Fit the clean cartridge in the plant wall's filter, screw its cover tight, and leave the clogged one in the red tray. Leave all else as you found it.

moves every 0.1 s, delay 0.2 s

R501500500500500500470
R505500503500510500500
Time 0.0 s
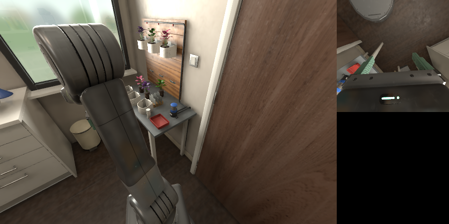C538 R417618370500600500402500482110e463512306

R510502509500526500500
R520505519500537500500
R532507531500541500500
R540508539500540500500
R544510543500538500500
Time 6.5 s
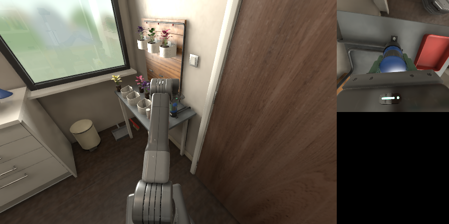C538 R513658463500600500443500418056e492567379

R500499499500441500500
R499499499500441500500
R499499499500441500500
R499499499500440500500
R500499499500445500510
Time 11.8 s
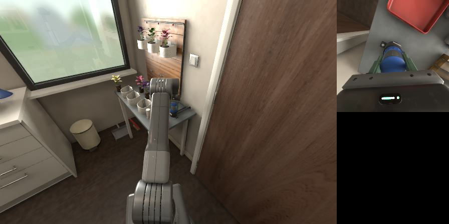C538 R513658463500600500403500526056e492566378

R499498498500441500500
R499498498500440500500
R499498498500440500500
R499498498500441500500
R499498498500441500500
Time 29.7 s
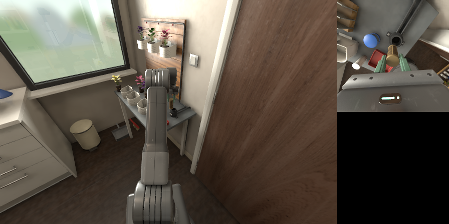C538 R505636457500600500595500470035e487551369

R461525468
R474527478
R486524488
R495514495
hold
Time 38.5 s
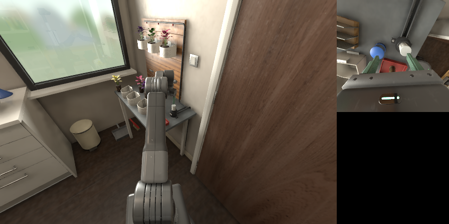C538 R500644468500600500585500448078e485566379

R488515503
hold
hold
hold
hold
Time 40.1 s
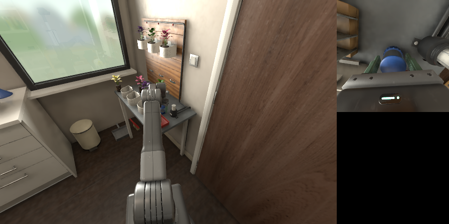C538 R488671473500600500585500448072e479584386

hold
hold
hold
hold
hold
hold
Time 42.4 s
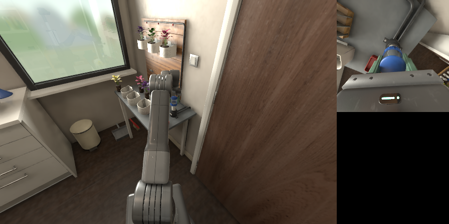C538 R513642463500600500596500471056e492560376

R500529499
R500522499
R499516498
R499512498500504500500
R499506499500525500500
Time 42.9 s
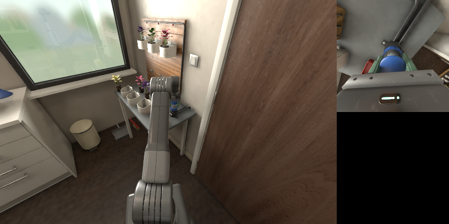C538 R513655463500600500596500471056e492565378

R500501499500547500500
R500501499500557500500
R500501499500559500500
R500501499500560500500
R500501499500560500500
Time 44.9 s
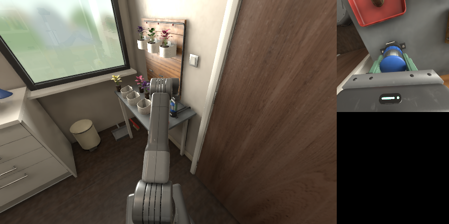C538 R513657463500600500466500594056e492566379

R499501499500560500500
R499501499500559500500
R499501499500559500500
R499501499500560500500
R499501499500556500510
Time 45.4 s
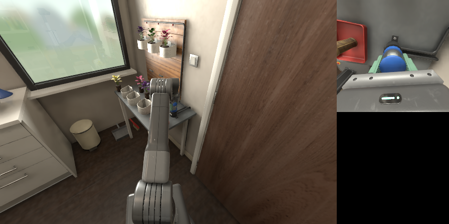C538 R513657463500600500570500571056e492566379

R500501499500534500509
R500501499500512500500
hold
hold
hold
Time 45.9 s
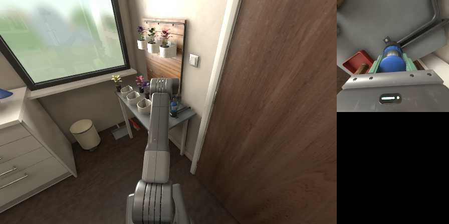C538 R513658463500600500599500514064e492566379

hold
hold
hold
R499499499500475500500
R499499499500451500500
R499499499500442500500
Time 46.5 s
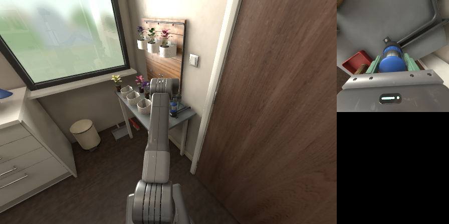C538 R513658463500600500598500519065e492566379

R500498499500441500500
R500498499500441500500
R499499499501442500500
R499499499500442500500
R500499499500441500500
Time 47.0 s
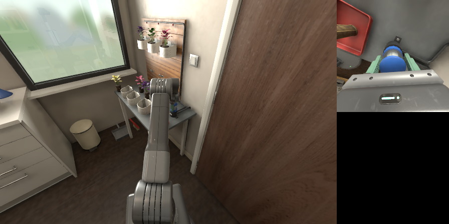C538 R513658463500600500527500596065e492566379

R500499499500441500500
R500499498500442500500
R499499499500442500500
R499499499500441500500
R499499499500441500500
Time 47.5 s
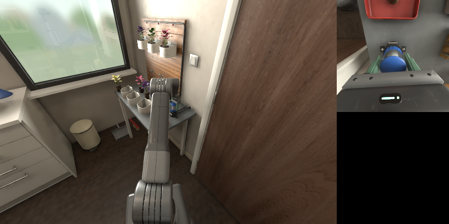C538 R513658463500600500426500567065e492566379

R500498499500441500500
R500498499500441500500
R500499499500442500500
R499499499500442500500
R499499499500441500500
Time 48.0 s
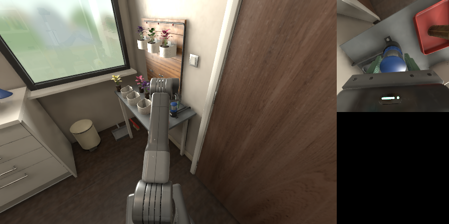C538 R513657463500600500407500462065e492566379

R500499499500441500500
R500499499500446500483
R500499499501466500500
hold
hold
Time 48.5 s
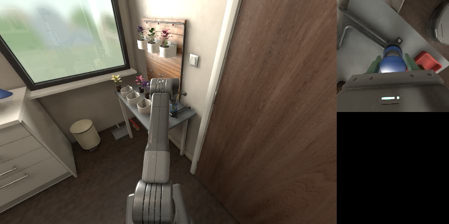C538 R513657463500600500486499401065e492566379

hold
hold
R499499498500504500500
R499499498500525500490
R499499498500547500500
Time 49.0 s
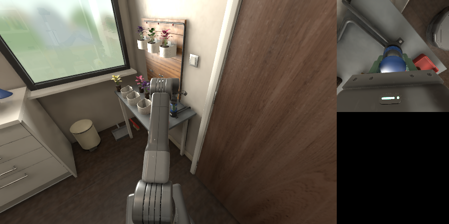C538 R513657463500600500489500401056e492566379

R499499498500557500500
R499499498500559500500
R499499499500559500500
R499499499500559500500
R499499499500559500500
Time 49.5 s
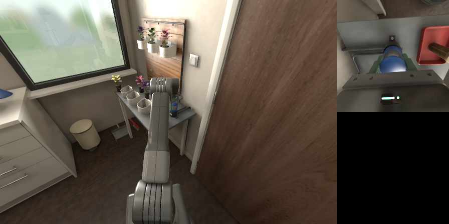C538 R513657463500600500415500448056e492566378

R499499499500559500500
R499499499500559500500
R499499498500559500500
R499499498500559500500
R500499498500559500500
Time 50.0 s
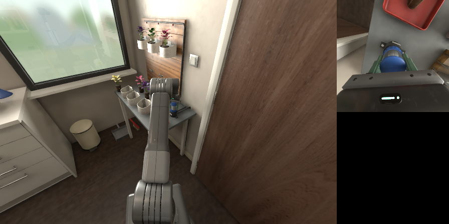C538 R513658463500600500416500554056e492566379

R500499498500558500500
R499499498500558500500
R499499498500559500500
R499499498500559500500
R499499498500559500500
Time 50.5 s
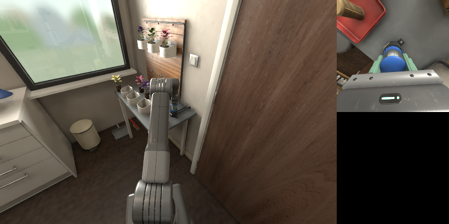C538 R513658463500600500511500599056e492566379

R500499498500559500500
R500499498500559500500
R500499498500554500510
R499499498500534500509
hold
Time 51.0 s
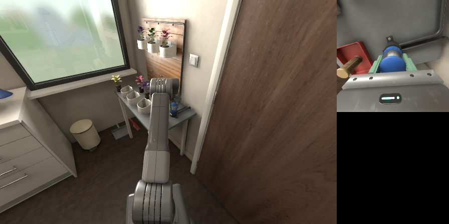C538 R513658463500600500594500534056e492566379

hold
hold
hold
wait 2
R500499499500476500500
R500499499500451500500
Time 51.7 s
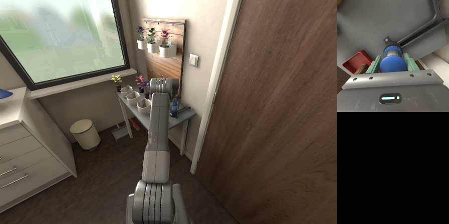C538 R513658463500600500599500515065e492566379

R500499499501442500500
R500499499501441500500
R500498499500441500500
R499499499500441500500
R499499499500442500500
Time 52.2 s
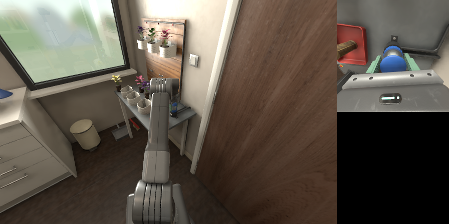C538 R513658463500600500557500582065e492566379

R500499499500442500500
R500499499500441500500
R500499499500441500500
R499499499500441500500
R499499499500442500500
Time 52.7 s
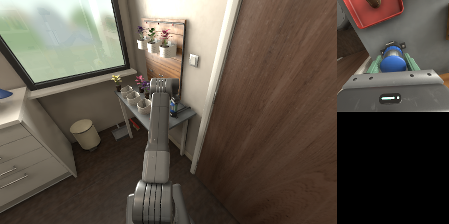C538 R513658463500600500452500587065e492566379

R499499499500442500500
R500499499500441500500
R500499499500441500500
R500499499500442500500
R499499499500442500500
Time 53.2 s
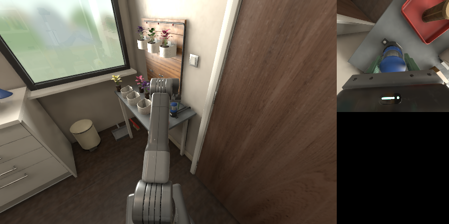C538 R513658463500600500400500495065e492566379

R499499499501441500500
R500499499501441500500
R500498499500445500483
R500499499500466500500
hold
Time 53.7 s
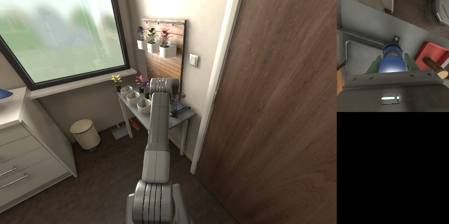C538 R513658463500600500461500408065e492566379

hold
R499499499500500499500
hold
R499499499500504500500
R499499498500525500500
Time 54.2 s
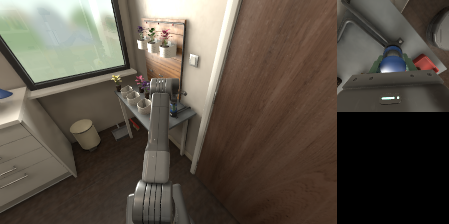C538 R513658463500600500490500401056e492566379

R499499498500547500490
R499499499500557500500
R499499499500559500500
R499499499500559500500
R499499499500558500500
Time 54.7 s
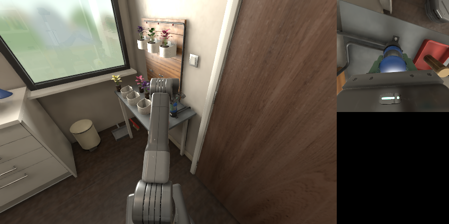C538 R513658463500600500436500423056e492566379

R499499499500558500500
R499499499500559500500
R500499499500559500500
R500499499500559500500
R500499498500559500500
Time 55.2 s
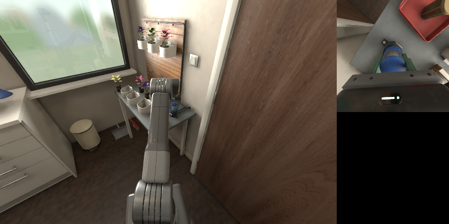C538 R513658463500600500403500523056e492566379

R499499498500559500500
R499499498500558500500
R499499498500558500500
R499499498500559500500
R499499498500559500500
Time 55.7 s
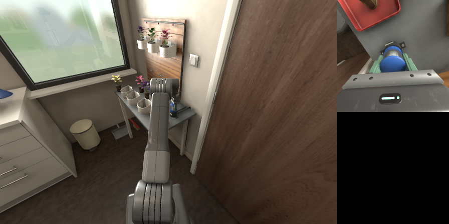C538 R513658463500600500478500598056e492566379

R500499498500559500500
R500499498500559500500
R499499498500559500500
R499499498500554500510
R499499498500534500509
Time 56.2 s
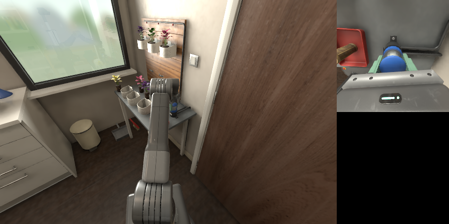C538 R513658463500600500578500562056e492566379

hold
hold
hold
hold
hold
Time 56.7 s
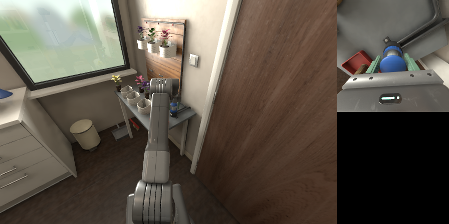C538 R513658463500600500599500514065e492566379

hold
R500499499500475500500
R500499499500451500500
R500499499500442500500
R500499499500441500500
R499499499500442500500
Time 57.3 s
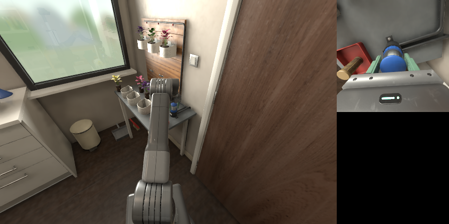C538 R513658463500600500587500549065e492566379

R499499499500442500500
R500499499500441500500
R500499499500441500500
R500499499500441500500
R499499499500441500500
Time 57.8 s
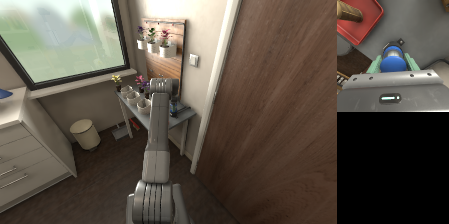C538 R513658463500600500494500600065e492566379

R499499499500442500500
R499499499500442500500
R500499499500441500500
R500499499500441500500
R500499499500442500500
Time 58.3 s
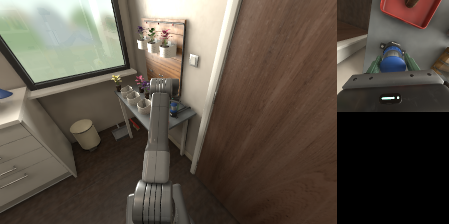C538 R513658463500600500408500539065e492566379

R500499499500442500500
R500499499500441500500
R499499499500441500500
R499499499500441500500
R499499499500442500500
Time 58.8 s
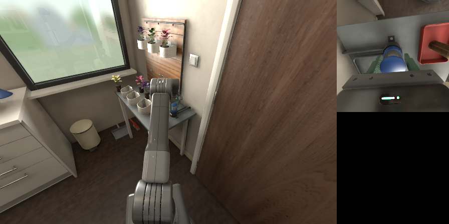C538 R513658463500600500425500434065e492566379

R500499499501442500500
R500499499501441500500
R500498499500441500500
R499499499500445499484
R499499499500466500500
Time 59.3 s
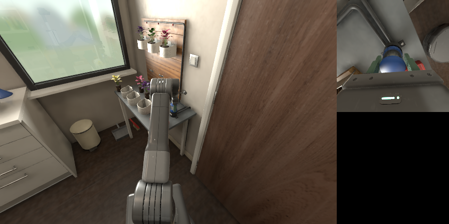C538 R513658463500600500526500404065e492566379

hold
R500499499501499500500
hold
R500499499500500500500
R500499499500504500500
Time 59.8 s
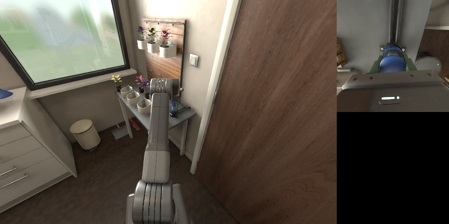C538 R513658463500600500571500430056e492566379

R500499499500525500490
R500499499500547500500
R500500499500557500500
R500500499500559500500
R500500499500559500500
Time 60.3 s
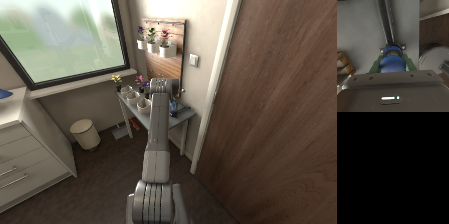C538 R513658463500600500541500409056e492566379

R500499498500559500500
R500499498500559500500
R500499498500559500500
R500499498500559500500
R500499498500559500500
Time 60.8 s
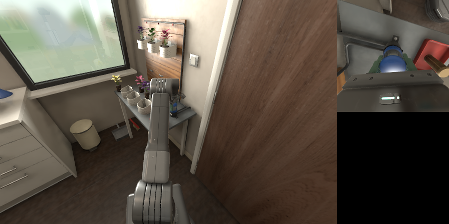C538 R513658463500600500436500423056e492566379

R500499498500559500500
R500499498500559500500
R499499498500559500500
R499500498500559500500
R499500498500559500500
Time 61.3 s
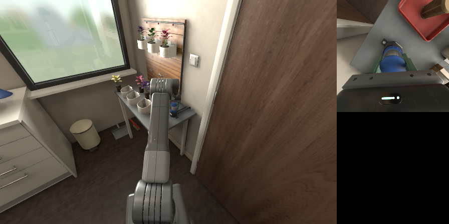C538 R513659463500600500403500525056e492566379

R499500498500558500500
R499500498500558500500
R499500498500559500500
R499499498500559500500
R499499498500559500500
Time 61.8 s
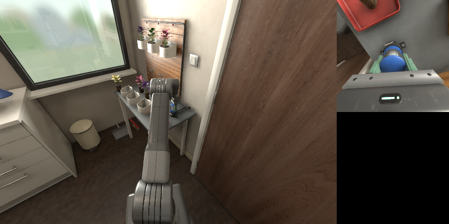C538 R513659463500600500479500598056e492566379

R499500498500560500490
R499500499500560500500
R499499499500552500491
R499499499500541500500
R499499499500532500500
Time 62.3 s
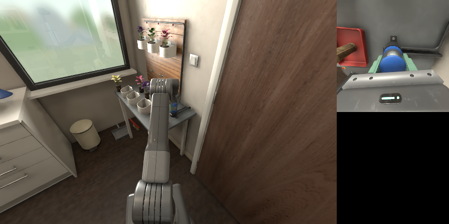C538 R513659463500600500577500563057e492567379

R499499499500525500500
R499499499500515500500
hold
hold
R499499499500502500524
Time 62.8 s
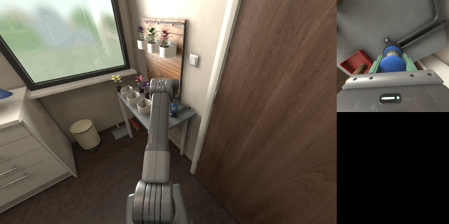C538 R513659463500600500599500516056e492567379

hold
hold
hold
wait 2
R500496499
R500483499
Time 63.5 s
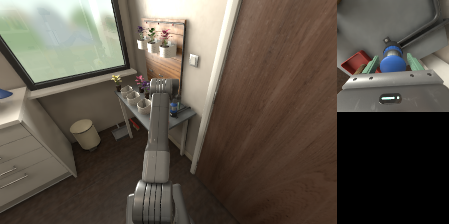C538 R513659463500600500599500515080e492567379

R500468499
R500456498
R499450496
R498452486
R497458475
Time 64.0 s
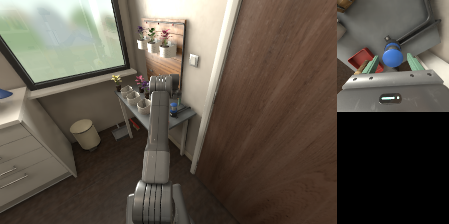C538 R513647463500600500599500514080e492562376

R497468471
R497479474
R497490485
hold
R500500499
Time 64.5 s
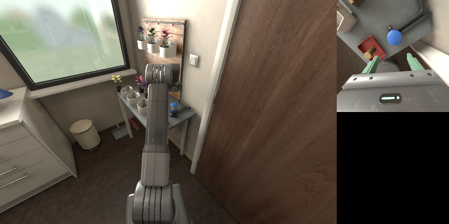C538 R512627452500600500599500514080e491545365

hold
R500499498
hold
hold
hold
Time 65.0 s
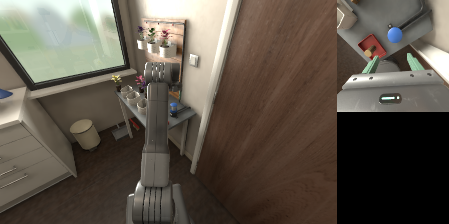C538 R511626451500600500599500514080e491544364

hold
hold
hold
hold
hold
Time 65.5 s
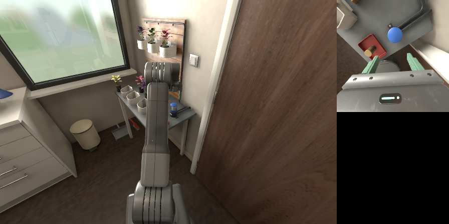C538 R511626451500600500599500514080e491544364

hold
hold
hold
hold
hold
